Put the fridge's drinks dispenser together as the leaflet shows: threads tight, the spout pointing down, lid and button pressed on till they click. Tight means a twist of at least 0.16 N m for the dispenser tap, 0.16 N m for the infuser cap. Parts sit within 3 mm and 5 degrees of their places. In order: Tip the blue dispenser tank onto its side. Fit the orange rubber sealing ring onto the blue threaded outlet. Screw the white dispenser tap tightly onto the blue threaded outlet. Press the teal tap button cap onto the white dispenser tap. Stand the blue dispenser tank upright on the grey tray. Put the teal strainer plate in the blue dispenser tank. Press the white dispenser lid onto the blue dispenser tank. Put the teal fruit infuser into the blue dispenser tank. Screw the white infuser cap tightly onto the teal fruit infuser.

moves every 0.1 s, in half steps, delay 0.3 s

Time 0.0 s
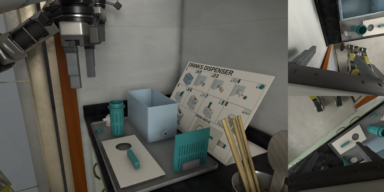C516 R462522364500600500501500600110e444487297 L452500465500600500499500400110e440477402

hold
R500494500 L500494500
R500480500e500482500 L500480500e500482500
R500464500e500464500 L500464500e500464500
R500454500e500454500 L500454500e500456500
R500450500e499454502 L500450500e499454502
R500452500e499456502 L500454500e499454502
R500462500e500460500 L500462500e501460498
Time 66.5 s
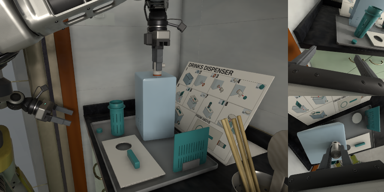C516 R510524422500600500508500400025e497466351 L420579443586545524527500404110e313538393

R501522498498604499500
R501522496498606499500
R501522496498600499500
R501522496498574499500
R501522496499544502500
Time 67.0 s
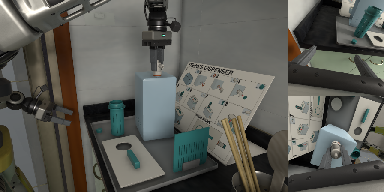C516 R510524422500600500422500438025e495461352 L420579443586545524527500404110e313538392

R501520498499522502500
hold
hold
R501510498
R501502498498502499513
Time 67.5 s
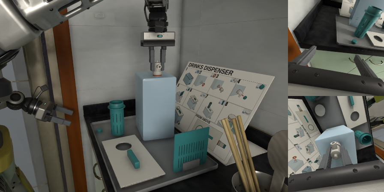C516 R510525422500600500402500480025e494460352 L420579443586545524527500404110e313538392

R501500498
R500498500500502500500
R500498500
R500496500
R500476500
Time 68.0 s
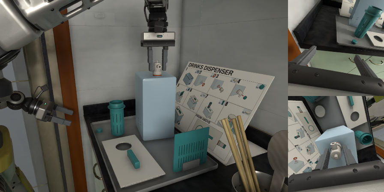C516 R510525422500600500402500481038e494460352 L420579443586545524527500404110e313538392

R496454499500498500500
R471438498501486498500
R442430496499472496500
R420442492500458494500
R408464495500450494500
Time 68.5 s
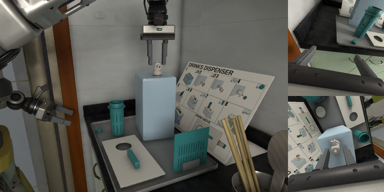C516 R508516422501600500403501477038e492456351 L420579443586545524527500404110e313538392

R415506501498448493500e486480497
R425546507496448492500
R435582510496448492500
R441604515496448492500
R445610516496448492500
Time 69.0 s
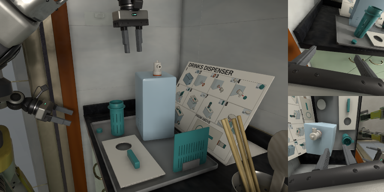C516 R485512421508600501423507437038e488449349 L420579443586545524527500404110e313538392

R445610516496448492500
R443610516495448492500
R443610516495448492500
R445610516495448492500
R445610516493448491500e470548583
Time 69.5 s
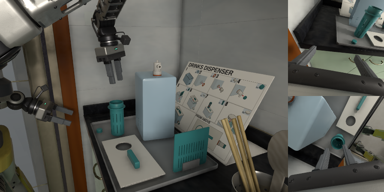C516 R470541425515599502464508407038e489458364 L420579443586545524527500404110e313538392

R446606515493450491500
R450598514493454491500
R462572510494466494500
R478544507498480495500e485536529
R490520503499490497500e498522510
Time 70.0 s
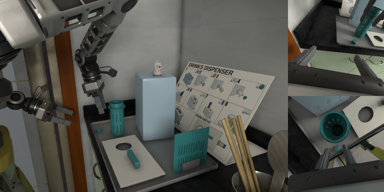C516 R455571430522597504512501401038e481472386 L420579443586545524527500404110e313538392

hold
R500500500
hold
R500504500
R500522500502500501500e509526499
R500542500e513550500
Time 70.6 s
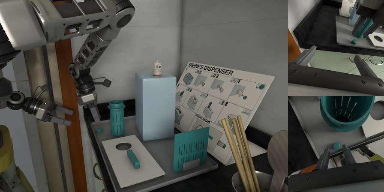C516 R452577430524597504522499402038e479478390 L420579443586545524527500404110e313538393

R501548498e510552502
R500542500502502501500e509544499
R500526500e508532496
R500510500500500500500e508524495
hold
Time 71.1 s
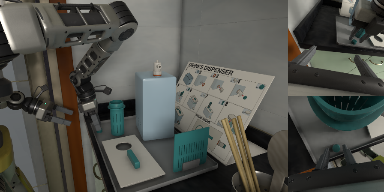C516 R452587430523597505521500402038e481488390 L420579443586545524527500404110e313538392

hold
hold
R500500500500500500462
hold
hold
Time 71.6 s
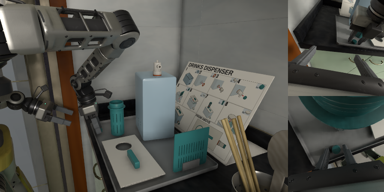C516 R452588430523597505521500402038e482491389 L420579443586545524527500404110e313538393

hold
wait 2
R501474498
R501444496500496500500
R511416487497480503500
R524398475496464505500
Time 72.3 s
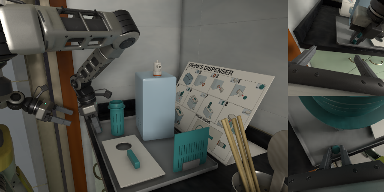C516 R452586430523597505521500402023e483490389 L420579443586545524527500404110e313538393

R529390468496454505500
R530388464494448504500
R532386465494446504500
R532386465496446505500e523444394
R534388465498446506500e518458392
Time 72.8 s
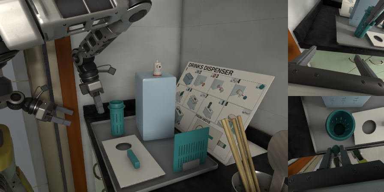C516 R458558424517598510553499415023e492471372 L420579443586545524527500404110e313538393

R536390466499446504500e514472397
R546400474499446502500
R557414484501446503500
R572430496501446503500
R585444505504446501500
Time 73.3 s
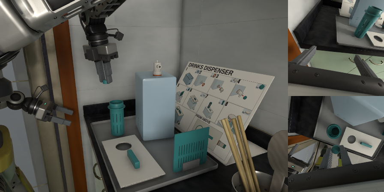C516 R468528415508599515588500452023e497461344 L420579443586545524527500404110e313538393

R598460516504446499500
R608472524505446498500
R611480527507448498500
R605484527507452498500e506518519
R580490520506464496500
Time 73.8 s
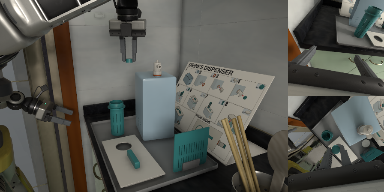C516 R492514417497598520600503501023e500468335 L420579443586545524527500404110e313538393

R548494513506478496500
R523498508503490499500
hold
R499500502
R498500499501500498500
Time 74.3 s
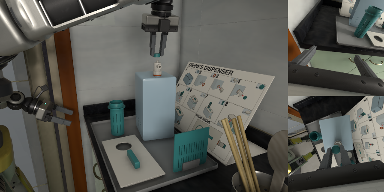C516 R510511421492597523596501529023e501471339 L420579443586545524527500404110e313538392

hold
hold
R502508501
R502518501
R500526500
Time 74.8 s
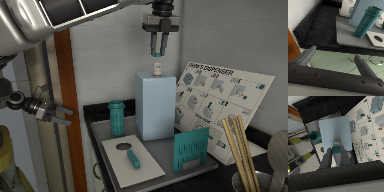C516 R510511422493597523596500530023e501471339 L420579443586545524527500404110e313538392

R500528500
R500524500
R500522500
R500526500497500501500
R501528498
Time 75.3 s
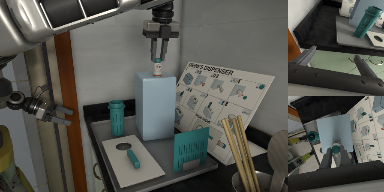C516 R510516422493597524596500529023e502473338 L420579443586545524527500404110e313538392

hold
hold
R501514498
R501506498
R500496500
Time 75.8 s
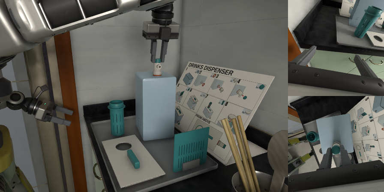C516 R510517422493597525596500530023e502474338 L420579443586545524527500404110e313538393

R500490500
R500488500
hold
hold
hold
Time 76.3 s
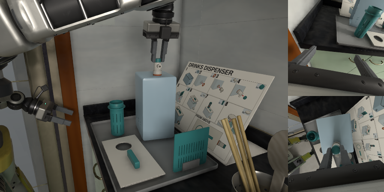C516 R510516422492597522596501529023e502473339 L420579443586545524527500404110e313538392

R500496500
hold
R500502500
R500508500500500500513
hold
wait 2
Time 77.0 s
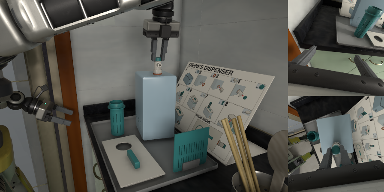C516 R510516422492597523596501529023e502473339 L420579443586545524527500404110e313538392

R500498500
R497480501
R492462510
R471468539500502500500
R452488568e487480561
R443516582500502500500e485490571
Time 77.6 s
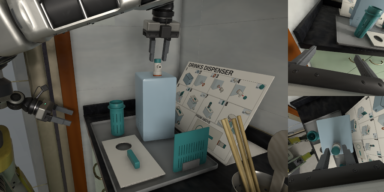C516 R510513422492597523596501529036e501472340 L420579443586545524527500404110e313538392

R441536581498502499500e484502575
R446552574494502500500e480512578
R453564566488502498500
R464580547473502492500
R475590529460504488500
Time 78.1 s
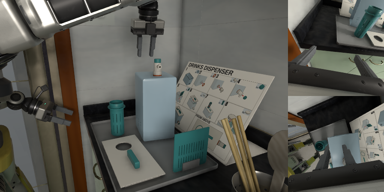C516 R496516441493597521596501528036e497470360 L420579443586545524527500404110e313538392

R484594514450504486500
R490590505446504485500
R493566502458504487500
R496538499474502491500
R501516498
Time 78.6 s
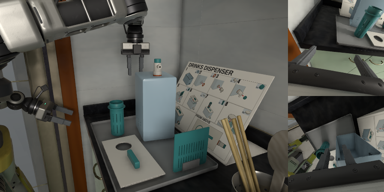C516 R489539450501599486597502524036e481481389 L420579443586545524527500404110e313538392

hold
R500500500
hold
hold
R502500494496500499500
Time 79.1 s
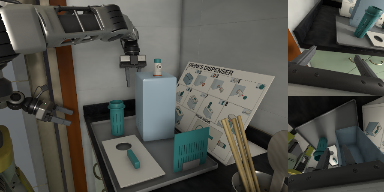C516 R488546450507595470597500523036e474486396 L420579443586545524527500404110e313538392

R503502486492500497500
R506508472488500498500
R510510459482500496500
R512510455481500495500
R509508458481500495500
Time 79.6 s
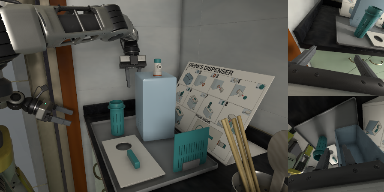C516 R488547448508594466597500523036e475487395 L420579443586545524527500404110e313538392

R507508469484500496500
R503506480491500497500
R501502492496500499500
hold
hold
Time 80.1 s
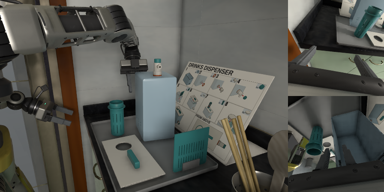C516 R491549438511587452597500523036e477488394 L420579443586545524527500404110e313538392

R500500500500500500464
hold
hold
R500500500
hold
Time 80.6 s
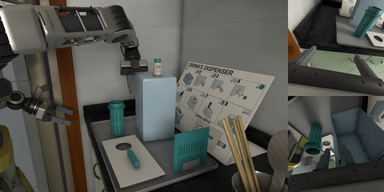C516 R491549437512587451597500523006e477488394 L420579443586545524527500404110e313538392

hold
R500492500504500501500
R501484498509500503500
R501470496521498506500
R502458494533496510500
R502454488544496514500
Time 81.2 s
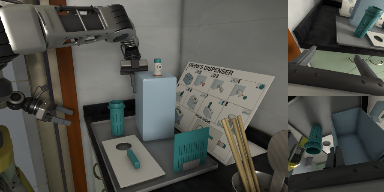C516 R491548437510588454597501523003e479486391 L420579443586545524527500404110e313538392

R502456484551496516500
R504466482555496518500e560478375
R505482481555496518500
R505498481555496518500
R506510479557496518500
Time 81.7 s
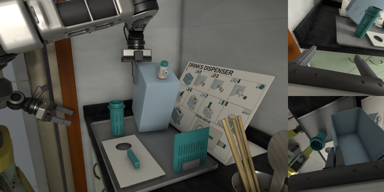C516 R492538434497600499596503528003e497476363 L420579443586545524527500404110e313538393

R506524479558496517500
R506538479558496517500
R507554481557494518500
R506562483555494518500
R507560486546498514500
